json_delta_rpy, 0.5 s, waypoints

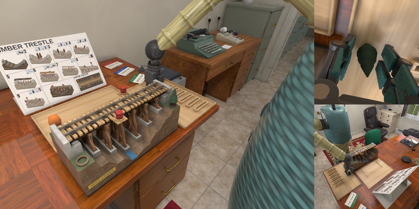R 712 -109 44, 0 0 -100, 18 -98 0, 46. Base. Camera 111 330 525, 64 -50 -58, -59 -81 4

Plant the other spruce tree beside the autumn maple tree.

{"arm": {"position": {"x": -0.4, "y": -0.9, "z": -0.9}, "grip": 0.24}, "base": {"forward": 0.1, "left": 0.1, "turn_left": 0.0}}
